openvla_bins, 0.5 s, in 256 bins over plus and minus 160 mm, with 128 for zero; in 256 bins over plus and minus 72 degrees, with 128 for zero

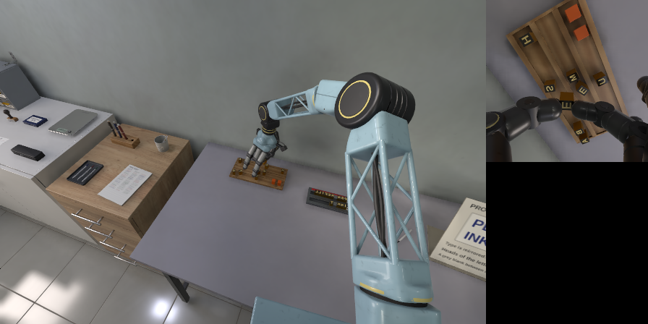R 103 -9 1121, -3 69 72, -75 46 -48, 11, tips 0 -18 158, 30 96 175, 0 16 160, -30 97 176. Camera 1645, 0 -69 -72

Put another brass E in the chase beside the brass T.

191 161 96 128 170 178 0 128 128 128 128 127 129 128 128 128 128 126 128
